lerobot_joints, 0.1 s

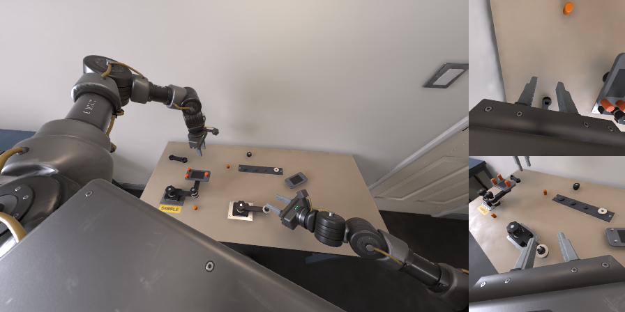R joints 44 37 -84 121 -18 -33 -123, 406 -7 107, 32 75 -58, 92 -39 0, 43. L joints 93 46 -124 90 -58 2 -125, 520 408 92, 0 0 -100, -98 -20 0, 38. Torso joints 816. Head 25 52. Camera 118 33 706, 56 26 -78, 43 -90 0
{"right_j1.pos": 43.6, "right_j2.pos": 37.4, "right_j3.pos": -84.5, "right_j4.pos": 121.0, "right_j5.pos": -17.8, "right_j6.pos": -32.7, "right_j7.pos": -123.3, "right_grip.pos": 39, "left_j1.pos": 93.2, "left_j2.pos": 46.1, "left_j3.pos": -124.3, "left_j4.pos": 89.9, "left_j5.pos": -58.0, "left_j6.pos": 2.1, "left_j7.pos": -124.7, "left_grip.pos": 35, "t1.pos": 816.1, "pan.pos": 25.2, "tilt.pos": 51.5}

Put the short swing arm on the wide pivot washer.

{"right_j1.pos": 45.8, "right_j2.pos": 40.4, "right_j3.pos": -82.4, "right_j4.pos": 117.7, "right_j5.pos": -18.7, "right_j6.pos": -28.6, "right_j7.pos": -120.3, "right_grip.pos": 39, "left_j1.pos": 91.9, "left_j2.pos": 52.3, "left_j3.pos": -125.1, "left_j4.pos": 89.0, "left_j5.pos": -56.5, "left_j6.pos": 1.5, "left_j7.pos": -131.7, "left_grip.pos": 35, "t1.pos": 818.1, "pan.pos": 25.2, "tilt.pos": 51.5}
